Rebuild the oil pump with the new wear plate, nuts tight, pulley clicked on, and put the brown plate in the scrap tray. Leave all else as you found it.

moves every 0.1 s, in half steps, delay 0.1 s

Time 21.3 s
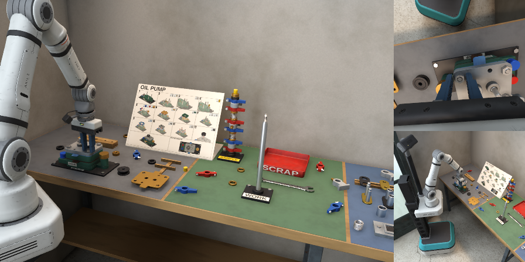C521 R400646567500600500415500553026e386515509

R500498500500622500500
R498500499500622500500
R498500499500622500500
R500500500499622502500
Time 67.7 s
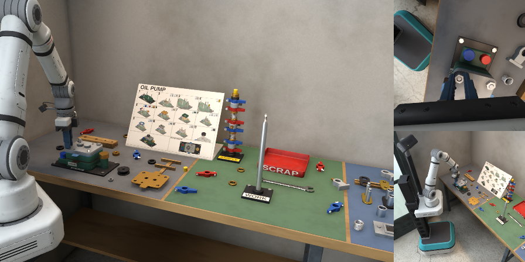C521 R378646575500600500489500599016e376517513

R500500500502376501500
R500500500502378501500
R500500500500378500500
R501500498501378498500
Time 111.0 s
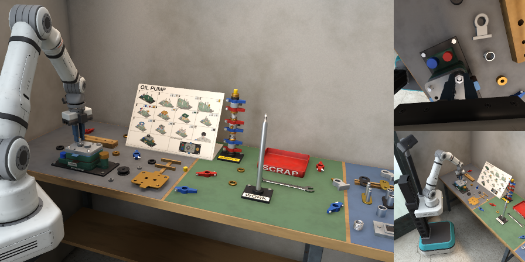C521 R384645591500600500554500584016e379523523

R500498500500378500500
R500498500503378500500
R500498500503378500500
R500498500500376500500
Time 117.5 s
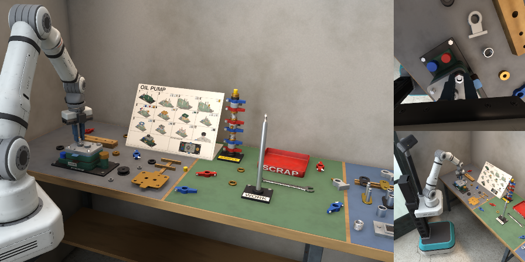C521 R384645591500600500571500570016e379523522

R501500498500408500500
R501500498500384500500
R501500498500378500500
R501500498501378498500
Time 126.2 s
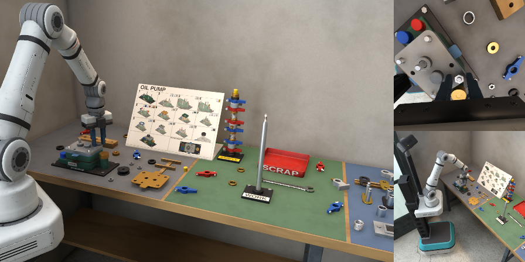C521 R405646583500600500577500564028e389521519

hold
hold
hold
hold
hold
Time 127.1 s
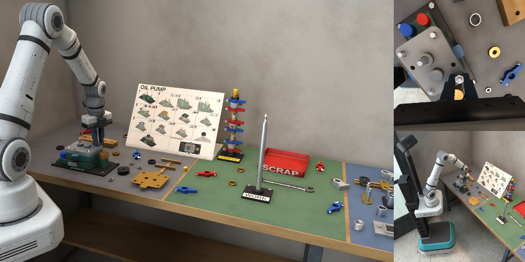C521 R405646583500600500562500579016e389521519

R501500498500378500500
R501500498500380500500
R500500500501380498500
R500500500501380498500
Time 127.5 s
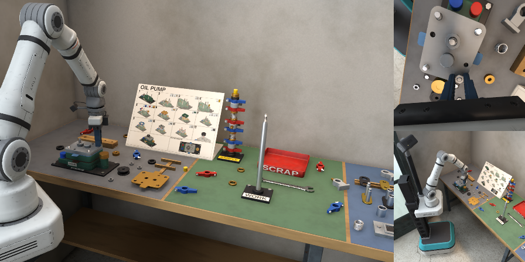C521 R405646583500600500482500598016e389521519

R500500500500380500500
R500500500500378500500
R500500500500378500500
R500500500502380501500
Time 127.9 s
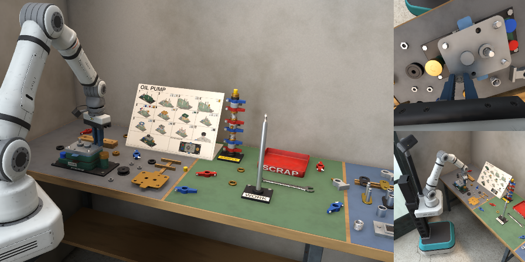C521 R405646583500600500414500550016e389521519

R500500500502380501500
R500500500500380500500
R500500500501380498500
R500500500501380498500
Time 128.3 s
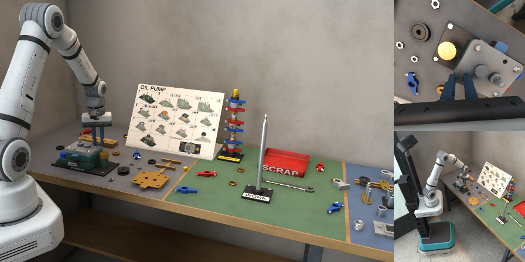C521 R405646583500600500405500467016e389521519

R500500500501380498500
R500500500500380500500
R500500500502380501500
R500500500502378501500
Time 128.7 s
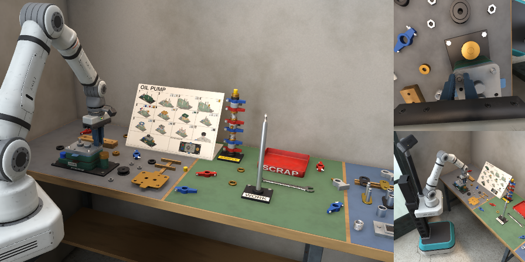C521 R405646583500600500462500407016e389521519

R500500500503378500500
R500500500501380498500
R500500500501380498500
R500500500500380500500
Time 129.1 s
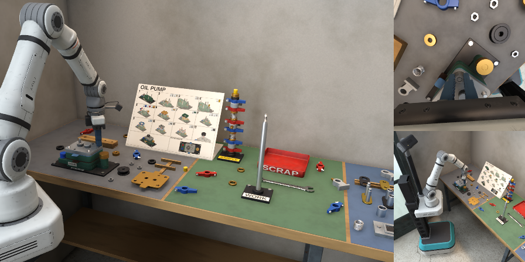C521 R405646583500600500546500411016e389521519

R500500500500406500500
R500500500500450500500
hold
hold
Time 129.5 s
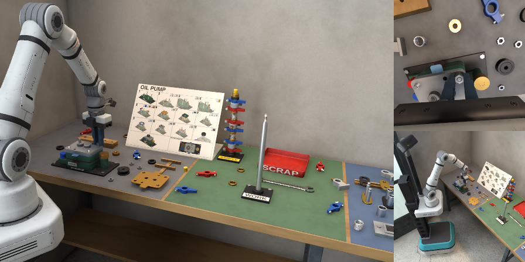C521 R405646583500600500590500456016e389521519

hold
R500500500500500500510
hold
hold
hold
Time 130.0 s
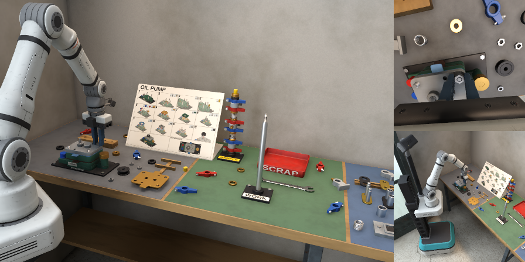C521 R405646583500600500590500457024e389521519

hold
hold
R500498500500526500500
R500498500500574500500
R501500498500608500500
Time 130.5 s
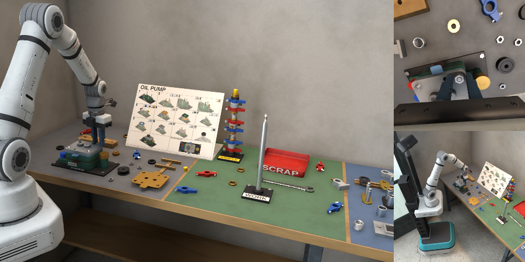C521 R405646583500600500584500446026e389521519

R501500498500620500500
R500500500500622500500
R500500500500624500500
R500500500500622500500
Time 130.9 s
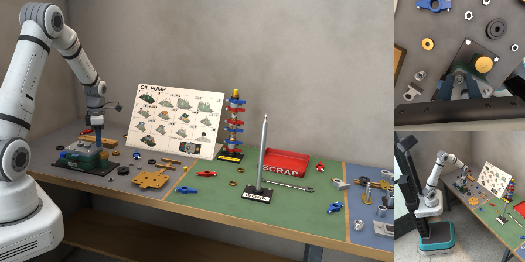C521 R406646583500600500514500401026e389521519

R500500500499622502500
R498500499499622502500
R500500500500622500500
R500498500500622500500
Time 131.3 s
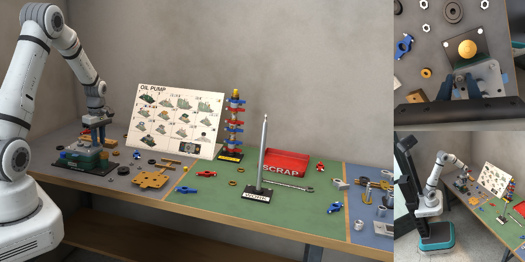C521 R406646583500600500433500425026e389521519

R500498500499624502500
R500500500499624502500
R500500500497622500500
R498500499500622500500
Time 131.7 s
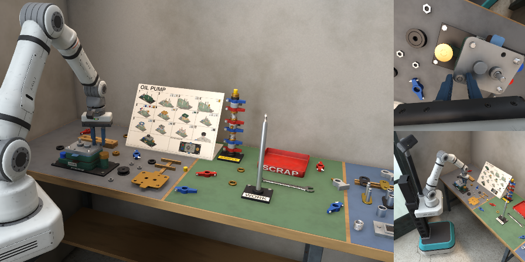C521 R406646583500600500400500503026e389521519

R500500500500622500500
R500500500500622500500
R500500500499622502500
R498500499499622502500
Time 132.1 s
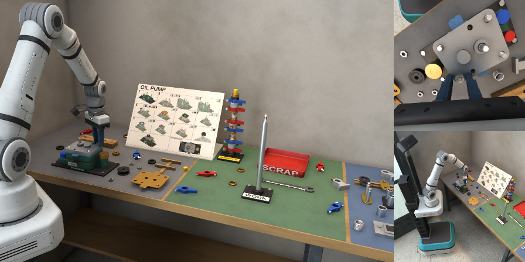C521 R406646583500600500438500578026e389521519

R500500500500624500500
R500500500500624500500
R500500500500622500500
R500498500500622500500
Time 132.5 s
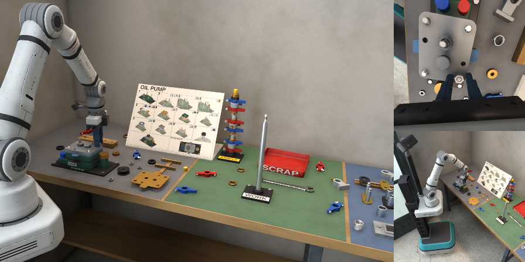C521 R405646583500600500521500598026e389521519

R500498500500622500500
R500500500500596500500
R500500500500550500500
hold
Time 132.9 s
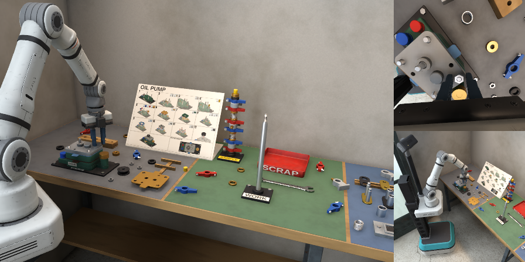C521 R406646583500600500581500558026e389521519

hold
hold
R501500498500500500474
hold
hold
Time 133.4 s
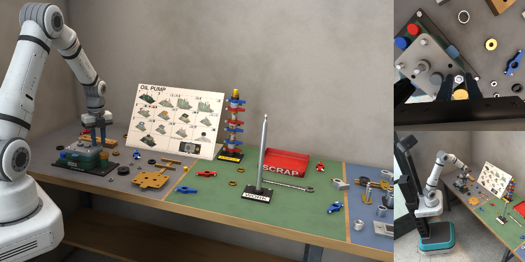C521 R406646583500600500583500556022e389521519

hold
hold
hold
R500498500500474500500
R500498500500428500500
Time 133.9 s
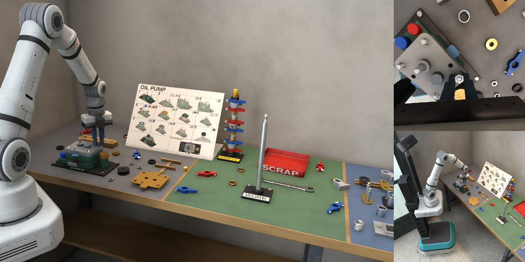C521 R406646583500600500582500557016e389521519

R500498500500392500500
R500498500500380500500
R500498500500378500500
R500498500500378500500
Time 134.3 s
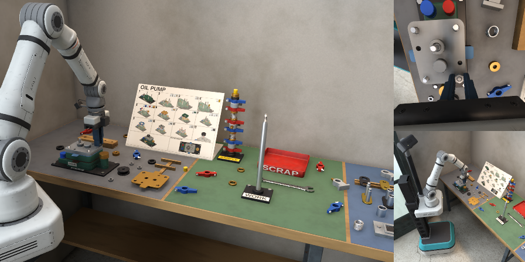C521 R406646583500600500521500598016e389521519

R500498500500378500500
R500498500502376501500
R500498500502376501500
R500498500500378500500
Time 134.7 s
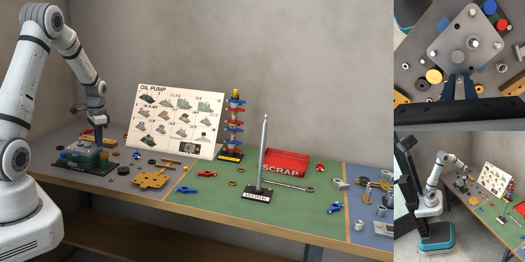C521 R406646583500600500439500579016e389521519

R500498500501378498500
R501498498503378500500
R501498498503376500500
R501498498500376500500
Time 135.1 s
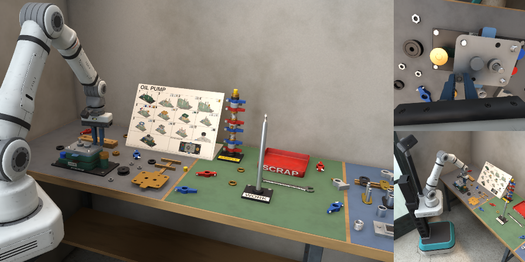C521 R405646583500600500400500504016e389521519

R501498498500378500500
R501498498501378498500
R501498498501378498500
R501498498501378498500
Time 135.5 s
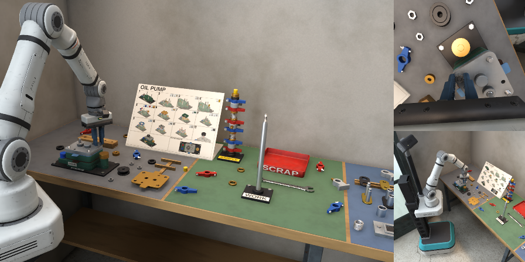C521 R405646583500600500433500426016e389521519

R501498498501378498500
R503498500501376498500
R503498500501376498500
R503498500501378498500
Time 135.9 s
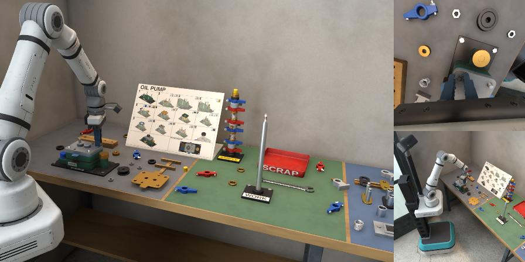C521 R405646583500600500514500401016e389521519

R503498500503378500500
R502498501503376500500
R502498501503402500500
R502498501501450498500
